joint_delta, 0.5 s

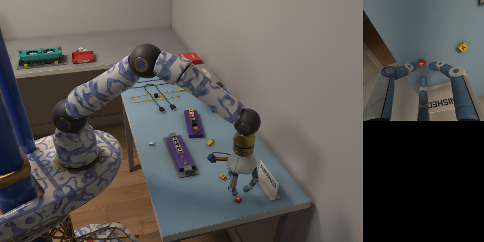R joints 47 46 -14 76 11 59 -78, 375 -465 53, 0 -1 -100, 97 26 0, 29, tips 0 -22 147, 19 11 146, -20 11 147. Torso joints 486. Base. Camera -258 -909 806, 55 63 -55, 76 -66 1

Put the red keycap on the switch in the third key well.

R510532507493504475491501t500500500i500500500m500500500 B500500500
